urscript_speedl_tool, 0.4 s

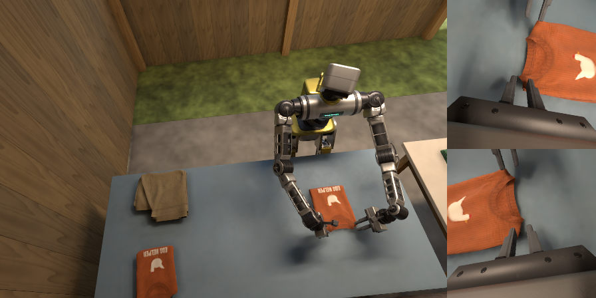R 427 1371 339, 54 84 2, 9 -4 -100, 22. L 591 1371 352, -54 84 -7, -8 4 100, 22. Base. Camera 1426, -6 85 52, 100 6 0

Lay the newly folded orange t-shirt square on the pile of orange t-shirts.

speedl(in_tool([0.016, 0.012, -0.055, -0.21, -0.01, -0.14]), a=5) # right
rq_move(205) # right
speedl(in_tool([0.014, -0.011, -0.055, 0.21, 0.01, 0.12]), a=5) # left
rq_move(204) # left
set_base([0.000, 0.000, 0.000])
